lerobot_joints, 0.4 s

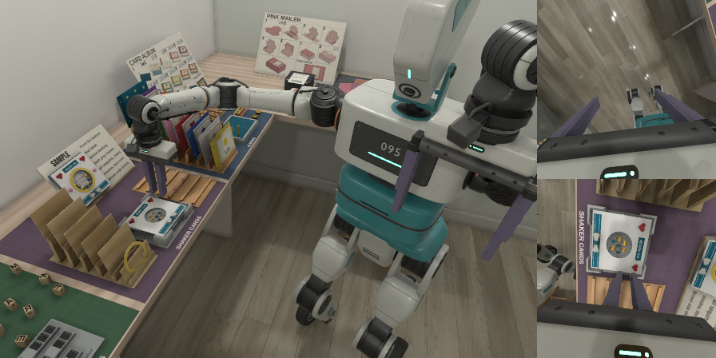R joints 71 71 -58 81 -99 103 -16, 456 -514 913, 0 -1 -100, 39 -92 1, 20. L joints 156 27 -125 80 -36 104 -139, 399 187 1218, 0 0 -100, 0 -100 0, 128. Torso joints 310. Base. Camera 874 231 1603, -61 -49 -62, -65 75 4
{"right_j1.pos": 71.3, "right_j2.pos": 71.3, "right_j3.pos": -58.1, "right_j4.pos": 80.9, "right_j5.pos": -98.5, "right_j6.pos": 102.8, "right_j7.pos": -15.8, "right_grip.pos": 15, "left_j1.pos": 156.0, "left_j2.pos": 27.0, "left_j3.pos": -125.1, "left_j4.pos": 80.1, "left_j5.pos": -36.1, "left_j6.pos": 104.1, "left_j7.pos": -138.6, "left_grip.pos": 100, "t1.pos": 309.6, "forward.pos": 0.0, "left.pos": 0.0, "turn_left.pos": 0.0}

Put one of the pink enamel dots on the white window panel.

{"right_j1.pos": 64.5, "right_j2.pos": 84.6, "right_j3.pos": -58.2, "right_j4.pos": 92.2, "right_j5.pos": -92.2, "right_j6.pos": 96.5, "right_j7.pos": -15.9, "right_grip.pos": 15, "left_j1.pos": 155.9, "left_j2.pos": 27.0, "left_j3.pos": -125.1, "left_j4.pos": 80.1, "left_j5.pos": -36.1, "left_j6.pos": 104.0, "left_j7.pos": -138.6, "left_grip.pos": 100, "t1.pos": 309.6, "forward.pos": 0.0, "left.pos": 0.0, "turn_left.pos": 0.0}
